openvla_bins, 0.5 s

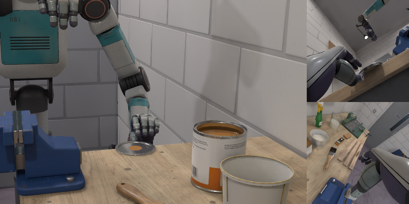R -160 -151 811, -2 97 25, 30 24 -92, 93, tips 15 -10 122, 21 103 119, 4 105 123, -13 105 119, -28 101 98. L -33 95 1140, 10 33 -94, -3 94 33, 18, tips 15 -31 122, 21 -63 123, 4 -64 123, -12 -64 120, -27 -65 107. Camera 379, 2 -97 -24

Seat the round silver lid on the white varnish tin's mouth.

128 128 128 128 128 128 255 128 128 128 128 128 128 128 128 128 128 128 128 128 128 128 129 132 120 124 128 127 39 128 129 129 128 127 128 128 130 128 128 128 128 128 128 128
